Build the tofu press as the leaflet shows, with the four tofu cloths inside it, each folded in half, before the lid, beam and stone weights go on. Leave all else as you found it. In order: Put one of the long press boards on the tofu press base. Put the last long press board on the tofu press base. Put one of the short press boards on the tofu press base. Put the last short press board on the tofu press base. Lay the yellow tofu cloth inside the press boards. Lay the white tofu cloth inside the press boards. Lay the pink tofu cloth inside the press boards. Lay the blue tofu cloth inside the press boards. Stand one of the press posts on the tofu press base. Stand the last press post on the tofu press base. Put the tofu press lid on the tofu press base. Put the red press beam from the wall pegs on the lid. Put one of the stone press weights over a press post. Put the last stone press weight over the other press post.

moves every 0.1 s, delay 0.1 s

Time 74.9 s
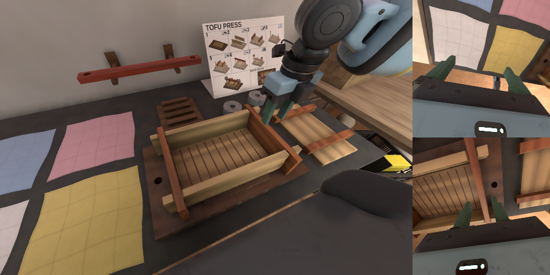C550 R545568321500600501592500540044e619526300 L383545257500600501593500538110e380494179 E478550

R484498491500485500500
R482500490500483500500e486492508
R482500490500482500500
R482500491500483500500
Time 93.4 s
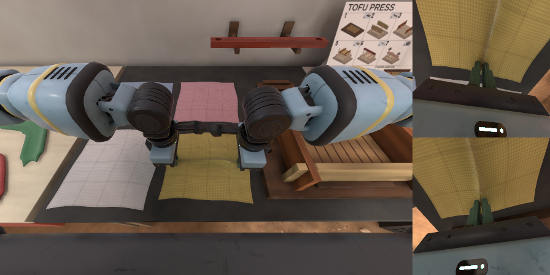C555 R526601293500600500502500600007e602536288 L476601297500600501498501400003e400535288 E500555

hold
L499502499499500501500
hold
hold
hold
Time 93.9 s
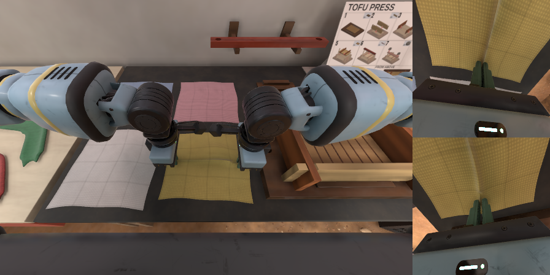C555 R526601293500600500502500600007e602536288 L476601297500600500498500400002e400535288 E500555

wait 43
R501498501e499495500 L499499499e501495500
R501495501 L499495499
R500492500500500500495 L500492500
R500491500 L500491500
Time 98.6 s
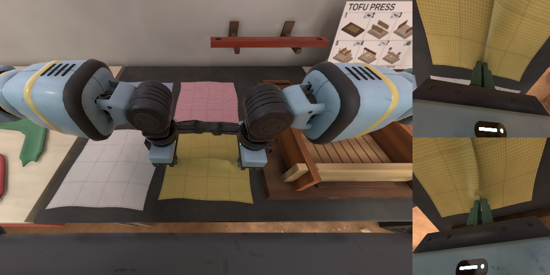C555 R526600293500600500502500600006e602534287 L476599296500600500498500400002e400534287 E500555

R500490500 L500490500
R500489500 L500489500
R500485500 L500485500
R500480500 L500480500
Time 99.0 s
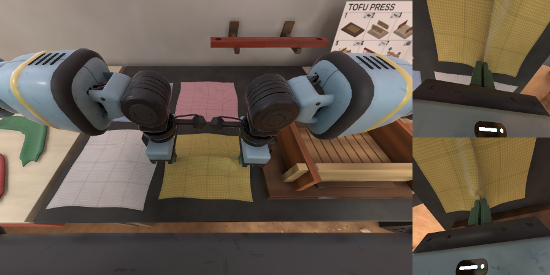C555 R526595293500600500502500600003e602532287 L476595296500600500498500400002e400532287 E500555

R500476500 L500477500
R499475500 L500476500
R500476500e499484498 L500475500
R500476500 L500475500
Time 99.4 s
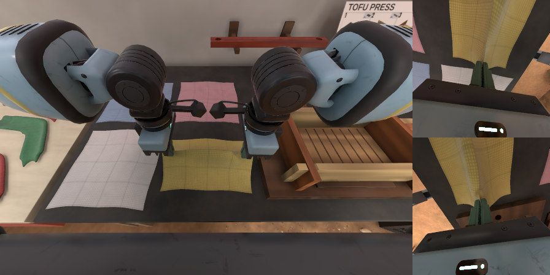C555 R526585293500600500502500600003e603527286 L476585296500600500498500400002e399527286 E500555

R500475500 L500476500
R500475500 L500476501e500486497
R500475501 L500475501e500483496
R500474502 L500473502
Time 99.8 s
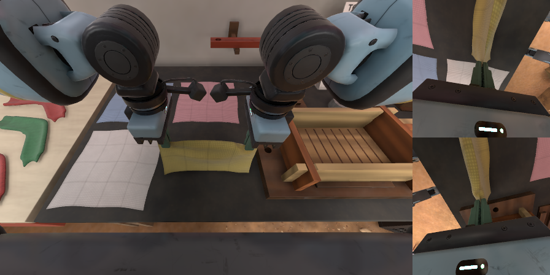C555 R526574294500600500502500600003e603521285 L476574296500600500498500400002e399522285 E500555

R500471504 L500471503
R499467506500499499500e496482497 L500468505500499500500
R499467507e495482497 L500467506
R500467507500499500500e496484496 L500467506500499500500
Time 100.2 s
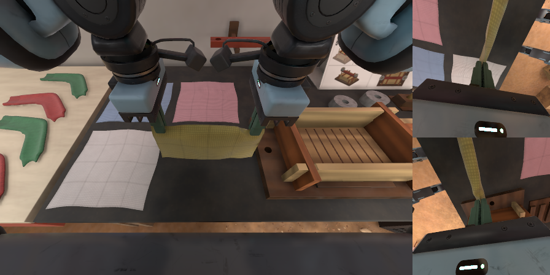C555 R526561296500600500501500600003e602515284 L476560298500600500499500400002e400515284 E500555

R500470507e496487497 L500470505
R500472506500499500500e497488497 L500472504500499500500
R500478504 L500478504
R500485503 L500486503
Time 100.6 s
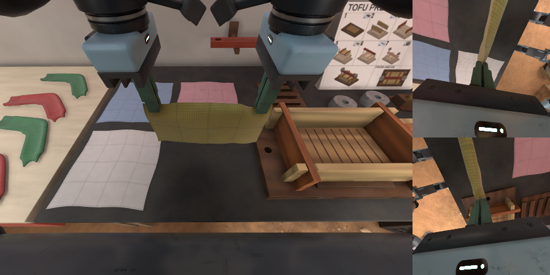C555 R526548298500600500500500600003e600509283 L476547300500600500500500400002e402509282 E500555

L500493501
R500499501
R500500500
hold
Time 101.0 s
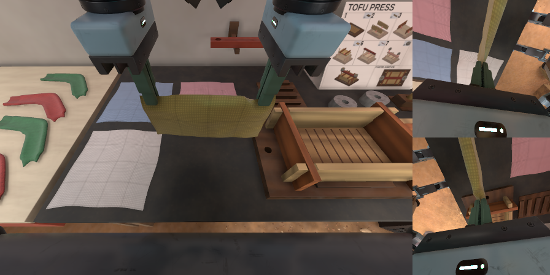C555 R526545299500600500500500600003e599507282 L476545300500600500500500400002e402507282 E500555

hold
hold
hold
R500500500500499500500
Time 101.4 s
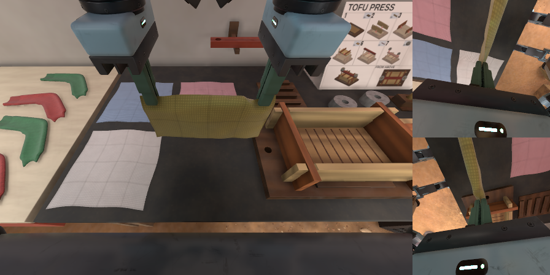C555 R526545299500600500500500600003e599507282 L476545300500600500501500400002e402507282 E500555

hold
hold
hold
hold
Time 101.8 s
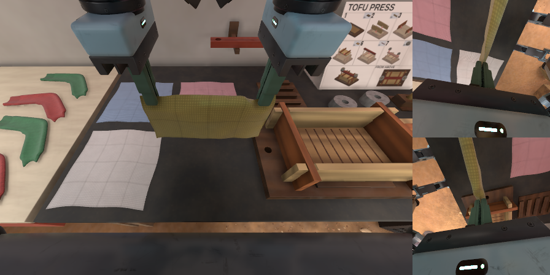C555 R526545299500600500499500600003e599507282 L476545300500600500501500400002e402507282 E500555

hold
hold
hold
hold
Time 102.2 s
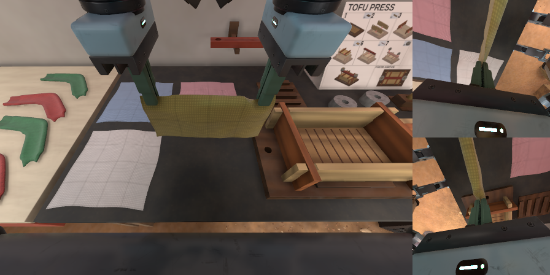C555 R526545299500600500499500600003e599507282 L476545300500600500501500400002e402507282 E500555

hold
hold
R500498504 L500498504
R500496508 L500496509
R500494512 L500494512
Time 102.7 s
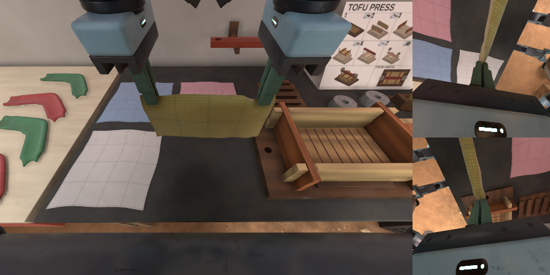C555 R526545300500600500499500600003e599507282 L476544301500600500501500400002e403507282 E500555

R500493514 L500493513
R500493514 L500493513
R500493513 L500493513
R500494511 L500494512
